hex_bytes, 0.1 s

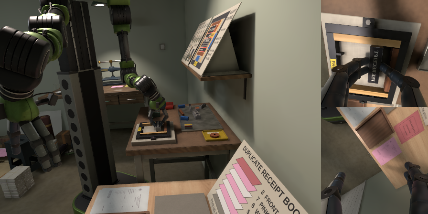R -311 220 424, 0 100 0, 86 0 -50, 126, tips 0 -75 146, 12 74 147, -12 74 147. L -45 417 1077, -6 100 1, 100 6 1, 20, tips 0 19 145, 12 -18 146, -12 -18 147. Base. Camera 473, -2 29 96, 100 7 0

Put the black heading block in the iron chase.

8008008008008008000008008008008008008008008008008027FD809800800800F5B800800800800800800800800800800800800
